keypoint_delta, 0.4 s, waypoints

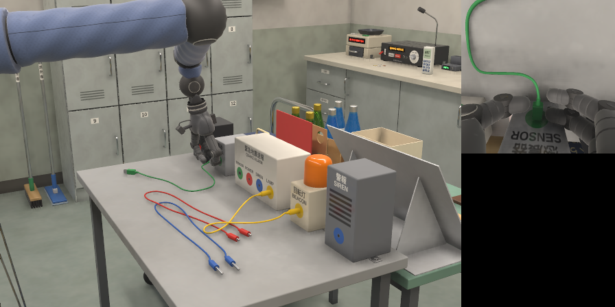R -74 578 1734, 19 98 7, -44 2 90, 22, tips 0 -23 159, 15 22 160, -15 22 160. Camera 620, -1 30 95, 100 2 0

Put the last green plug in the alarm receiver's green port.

R458462483493502511486501496t500500500i500500500m500499500
